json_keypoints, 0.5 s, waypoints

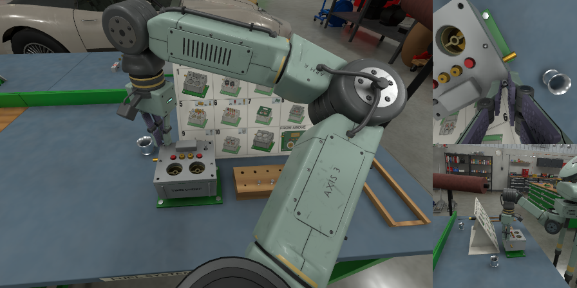R 546 224 992, 0 0 -100, 21 98 0, 8. Base. Head 13 45. Camera 235 18 1315, 69 15 -70, 22 -98 0
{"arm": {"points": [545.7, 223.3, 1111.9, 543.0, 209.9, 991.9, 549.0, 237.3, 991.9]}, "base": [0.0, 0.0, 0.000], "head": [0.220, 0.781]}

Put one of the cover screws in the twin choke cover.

{"arm": {"points": [542.4, 218.6, 1110.8, 530.4, 212.1, 990.8, 554.5, 225.5, 990.8]}, "base": [0.1, -0.1, 0.000]}
